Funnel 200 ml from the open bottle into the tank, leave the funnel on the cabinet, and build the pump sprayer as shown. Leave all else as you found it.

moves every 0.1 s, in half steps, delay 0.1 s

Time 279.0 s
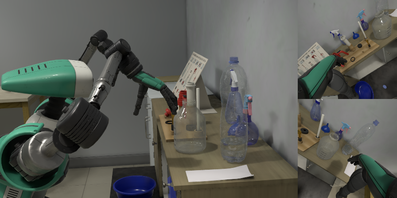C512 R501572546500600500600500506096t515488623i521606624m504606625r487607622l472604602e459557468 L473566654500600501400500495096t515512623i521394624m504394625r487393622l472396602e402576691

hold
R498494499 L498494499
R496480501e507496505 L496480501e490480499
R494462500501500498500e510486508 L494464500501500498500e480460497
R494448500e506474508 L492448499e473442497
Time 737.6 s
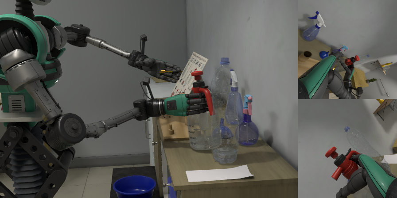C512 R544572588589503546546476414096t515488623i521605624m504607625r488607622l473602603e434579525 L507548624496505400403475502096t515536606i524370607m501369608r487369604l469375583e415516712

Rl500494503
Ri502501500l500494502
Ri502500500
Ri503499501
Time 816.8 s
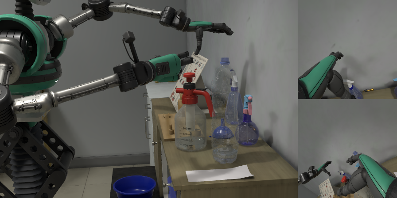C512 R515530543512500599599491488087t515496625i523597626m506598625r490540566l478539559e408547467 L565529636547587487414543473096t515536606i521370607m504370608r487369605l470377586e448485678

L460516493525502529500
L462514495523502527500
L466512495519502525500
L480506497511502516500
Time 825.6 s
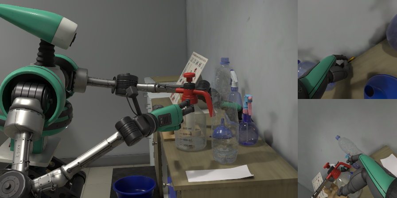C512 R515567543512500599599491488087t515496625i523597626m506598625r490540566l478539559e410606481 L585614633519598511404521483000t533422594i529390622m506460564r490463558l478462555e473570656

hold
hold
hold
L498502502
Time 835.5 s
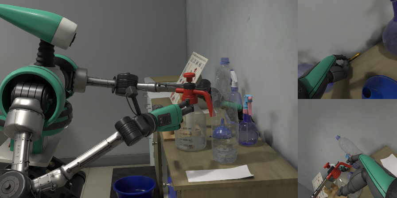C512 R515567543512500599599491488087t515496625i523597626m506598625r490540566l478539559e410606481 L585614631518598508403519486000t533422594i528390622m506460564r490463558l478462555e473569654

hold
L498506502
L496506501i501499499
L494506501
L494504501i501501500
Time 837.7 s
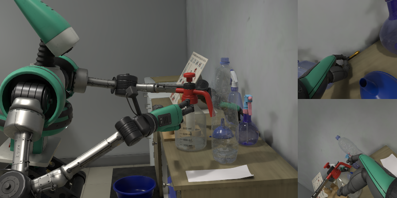C512 R515567543512500599599491488087t515496625i523597626m506598625r490540566l478539559e410606481 L583615631517598508403518486000t533422594i528393622m506460564r490463558l478462555e472570658

Li500498500 E490571
hold
hold
Li500496499
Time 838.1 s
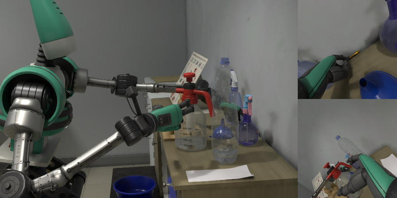C512 R515567543512500599599491488087t515496625i523597626m506598625r490540566l478539559e410606481 L583615631517598508403518486000t533422594i528394623m506460564r490463558l478462555e472570658

hold
hold
Li501497499
Li501497499
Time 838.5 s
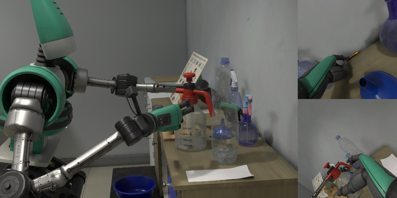C512 R515567543512500599599491488087t515496625i523597626m506598625r490540566l478539559e410606481 L583615631517598508403518486000t533422594i528393623m506460564r490463558l478462555e472570658

L496490500i501496498
L490474500
L484454499
L482440497
L478428495i500501500
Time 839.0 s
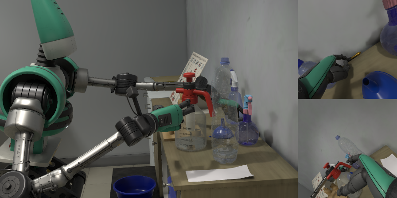C512 R515567543512500599599491488087t515496625i523597626m506598625r490540566l478539559e410606481 L581610631517598508403518486000t533422594i529389621m506460564r490463558l478462555e472569661

L476420493
L478426495e501468516
L484438495
L490462498
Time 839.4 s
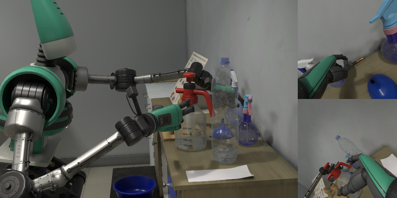C512 R515567543512500599599491488087t515496625i523597626m506598625r490540566l478539559e410606481 L577595630518598508403518486000t533422594i529390621m506460564r490463558l478462555e471564666

hold
hold
L500500500
hold
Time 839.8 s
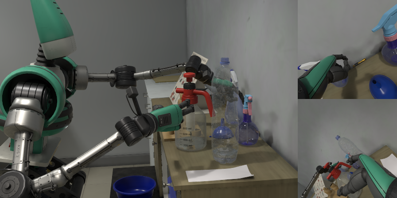C512 R515567543512500599599491488087t515496625i523597626m506598625r490540566l478539559e410606481 L576590629517598508403518486000t533422594i529390621m506460564r490463558l478462555e471562666

L498498504 B500500499
L498498508500498500500 B500500497
L498500514 B500500495
L495500520500496500500 B500500493
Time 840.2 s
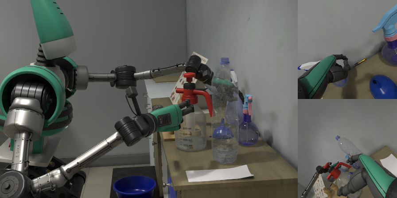C512 R515567542513500599599491487087t515496625i523597626m506598625r490540566l478539559e410606481 L575590629517598508403518486000t533422594i529390621m506460564r490463558l478462555e471562666

L493500528500496500500 B500500490
L493500534500494500500 B500500487
L492500538500494500500 B500500485
L490500544500494500500 B500500484
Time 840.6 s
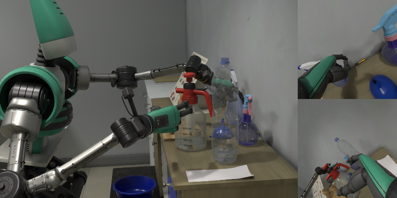C512 R514567539515500599598491485087t515496625i523597626m506598625r490540566l478539559e407606480 L575590629517598508403518485000t533422594i529390621m506460564r490463558l478462555e472563668

L488498548500492502500 B500500482
L489498554500492502500 B500500480
L488500556500492500500e485498539 B500500478
L487500559500490500500 B500500478
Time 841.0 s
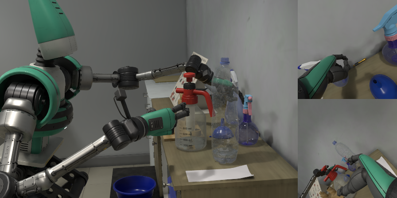C512 R510567532521500598597491479087t515496625i523597626m506598625r490540566l478539559e402606479 L575590630517598508403518485000t533422594i529390621m506460564r490463558l478462555e474564670

L486498561500490500500 B500500477
L485500563500490500500 B500500476
L486500566500490500500 B500500475
L486500566500490502500 B500500475
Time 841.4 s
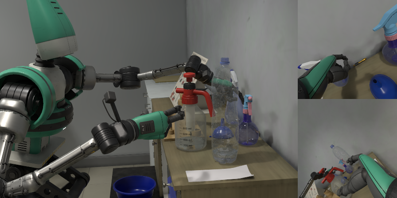C512 R506567523528500596596491473087t515496625i523597626m506598625r490540566l478539559e394606479 L575590630517598508403518485000t533422594i529390621m506460564r490463558l478462555e475564673

L487498564500490502500 B500500475
L485500563500490500500 B500500476
L486500561500490500500e479494540 B500500476
L487500559500492500500 B500500477
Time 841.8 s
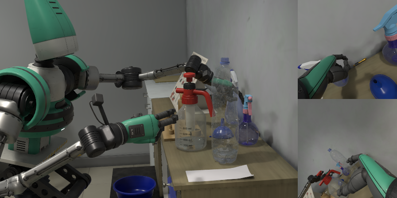C512 R502567515534500594594491466087t515496625i523597626m506598625r490540566l478539559e386606479 L575590630517598508403518485000t533422594i529390621m506460564r490463558l478462555e477565675

L487498556500492502500 B500500478
L490500554500492502500 B500500480
L491500547500492500500 B500500481
L491500544500492500500 B500500483
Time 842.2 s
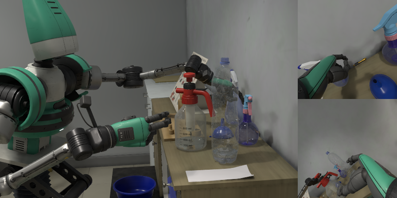C512 R497567509540500592591491460087t515496625i523597626m506598625r490540566l478539559e380606479 L575590630517598508403518485000t533422594i529390621m506460564r490463558l478462555e478564677

L492498538500494500500 B500500485
L493498533500496500500 B500500488
L493500527500496500500 B500500490
L496500520 B500500492
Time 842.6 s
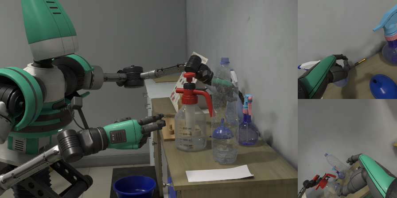C512 R494567505543500590590491457087t515496625i523597626m506598625r490540566l478539559e375606480 L575590630517598507403518485000t533422594i529390621m506460564r490463558l478462555e479564678

L498500513 B500500494
L498500507
L499500503500498500500
hold
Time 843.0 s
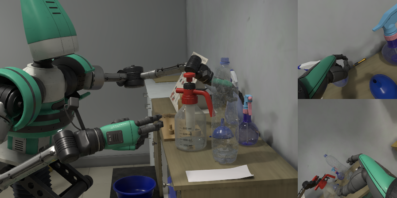C512 R492567503545500589589491455087t515496625i523597626m506598625r490540566l478539559e373606480 L575590630517598507403518486000t533422594i529390621m506460564r490463558l478462555e479564678

hold
E501498
E509483
E524454
E542418
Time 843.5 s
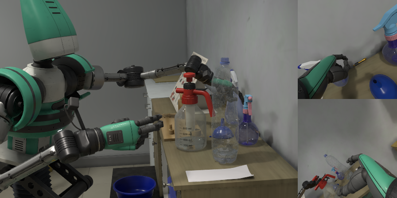C512 R492567503545500589589491455087t515496625i523597626m506598625r490540566l478539559e373606480 L575590630517598508403518485000t533422594i529390621m506460564r490463558l478462555e479564678

E558388
E566370
E567370
E558386
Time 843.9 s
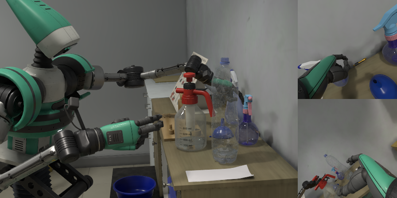C512 R492567503545500589589491455087t515496625i523597626m506598625r490540566l478539559e373606480 L575590630517598508403518485000t533422594i529390621m506460564r490463558l478462555e479564678

E543417
hold
hold
hold
